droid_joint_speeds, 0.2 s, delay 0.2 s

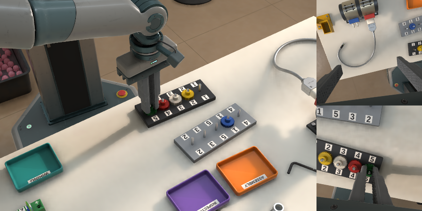R joints 92 5 -106 100 -91 74 -95, 508 83 34, 0 0 -100, 17 -98 0, 13. L joints -28 130 25 97 124 -78 22, 556 463 309, 0 0 -100, 0 -100 0, 128. Torso joints 651. Camera 1145 -181 769, -62 28 -73, 43 90 -3

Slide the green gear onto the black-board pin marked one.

[0.11, 0.01, 0.09, 0.04, 0.12, 0.08, 0.00, 1.00, 0.00, 0.00, 0.00, 0.00, 0.00, 0.00, 0.00, 0.00, 0.000]
